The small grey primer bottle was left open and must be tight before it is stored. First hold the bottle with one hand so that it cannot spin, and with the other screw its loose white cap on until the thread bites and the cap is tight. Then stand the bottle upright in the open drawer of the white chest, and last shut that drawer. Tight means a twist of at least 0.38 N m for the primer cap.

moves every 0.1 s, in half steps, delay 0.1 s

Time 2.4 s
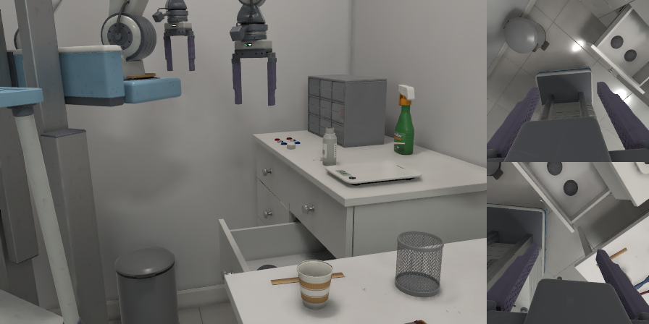C514 R506533515500600500585500447080e459413522 L450515611500600500585500447080e389417588

hold
R500502500 L500502500
R500510500e500512500 L500510500e500512500
R500524500e500524500 L500524500e500524500
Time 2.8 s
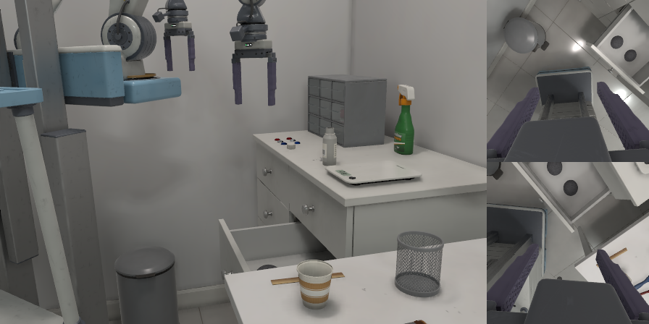C514 R506533515500600500585500447080e459413522 L450515611500600500585500447080e389417588

R500538500e498538500 L500538500e500538500
R500548500e502548500 L500548500e500548500
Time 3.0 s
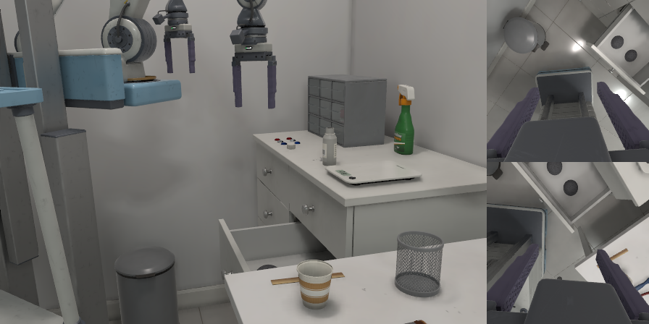C514 R506535515500600500585500447080e460414522 L450518611500600500585500447080e389419589

R500558500e506554499 L500558500e502554500
R500564500e508556499 L500564500e504556501
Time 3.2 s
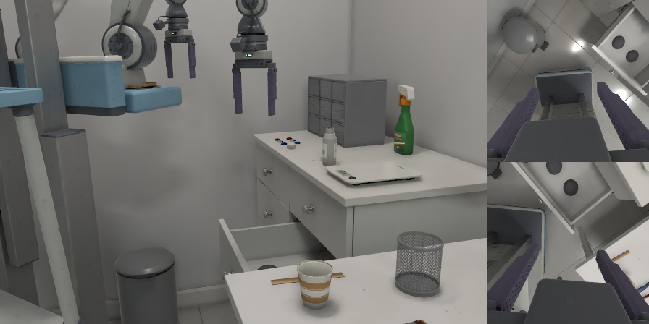C514 R506540514500600500585500447080e460418522 L450522611500600500585500447080e389423589

R500560500e504556499 L500560500e502554500
R498558500e502554500 L500558500e502554500
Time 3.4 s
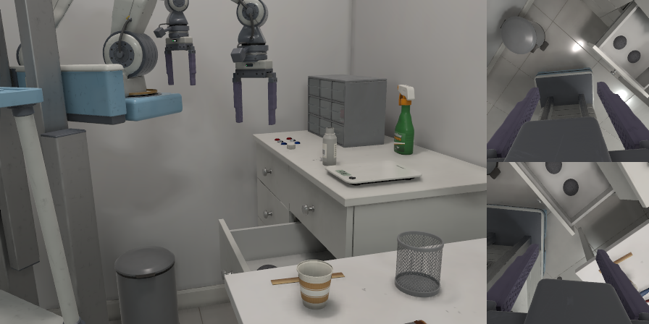C514 R506545514500600500585500447080e461423522 L450528611500600500585500447080e389427589

R498552500e498552500 L500550500e498552500
R500552500e498552500 L500552500e500552500
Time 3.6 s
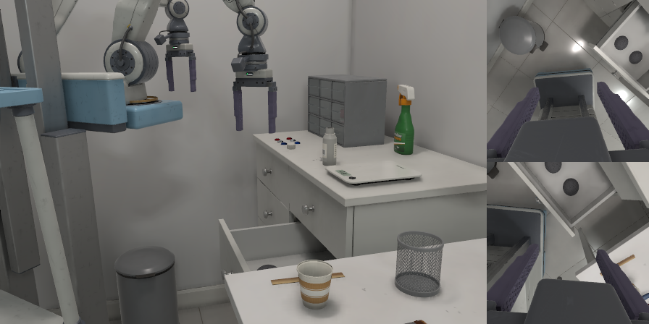C514 R506550514500600500585500447080e461428522 L450533611500600500585500447080e390432589

R500550500e500552500 L500552500e500552500
R500550500e498550500 L500550500e500550500
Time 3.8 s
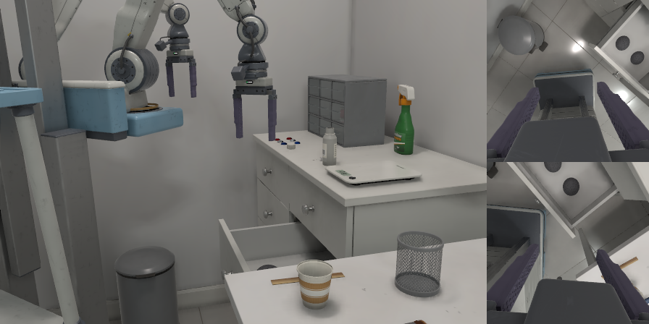C514 R506556514500600500585500447080e461435522 L450538611500600500585500447080e390439589

R500550500e500550500 L500550500e500550500
R500548500e498550500 L500548500e498550500
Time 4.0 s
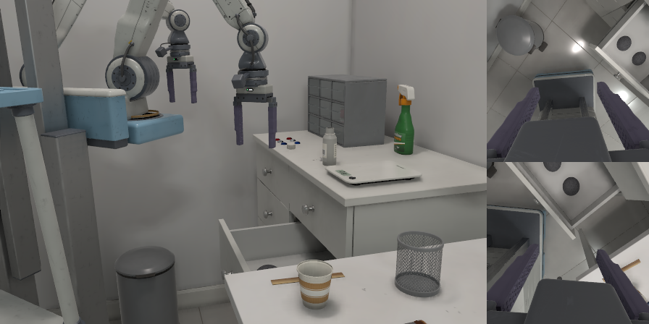C514 R506559514500600500585500447080e461437522 L450542611500600500585500447080e390441589

R500550500e498552500 L500548500e498550500
R500552500e500552500 L500552500e500552500
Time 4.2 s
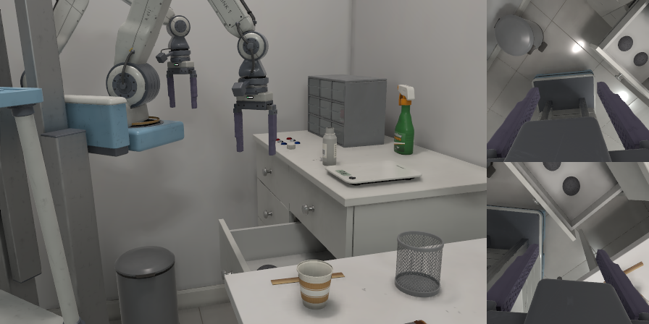C514 R506564514500600500585500447080e461441522 L450546611500600500585500447080e390446589

R500552500e500552500 L500552500e500552500
R500552500e500552500 L500552500e500552500
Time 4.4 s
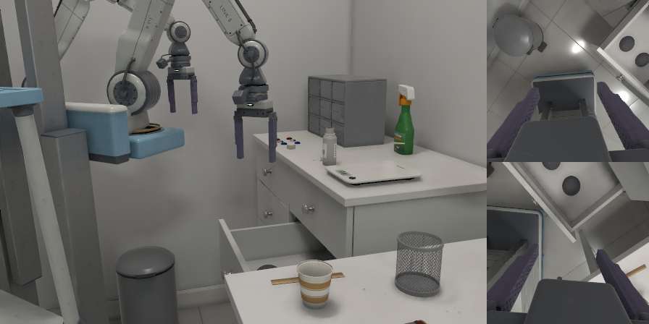C514 R506568514500600500585500447080e461446522 L450550611500600500585500447080e390450589

R500552500e500552500 L498552500e500552500
R500550500e498552500 L498550500e498552500
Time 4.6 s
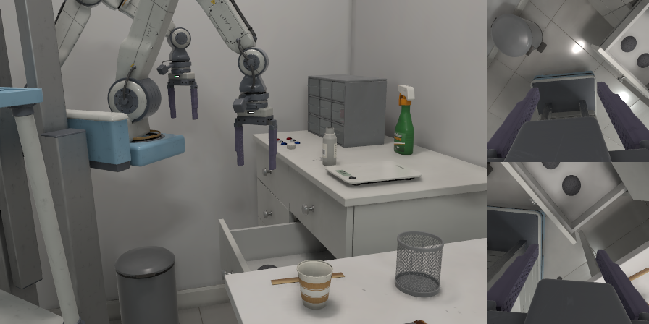C514 R506573514500600500585500447080e461450522 L450555611500600500585500447080e390455589

R500550500e498552500 L500550500e498552500
R500544500e492550501 L500544500e496550499
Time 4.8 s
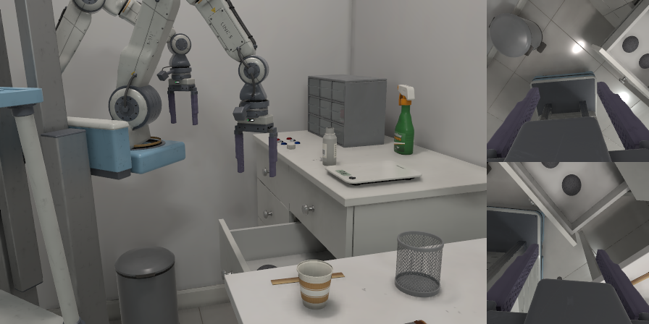C514 R506577515500600500585500447080e461455522 L450559611500600500585500447080e390459589

R500534500e490544503 L500534500e496544498
R500520500e492528501 L500520500e496530498
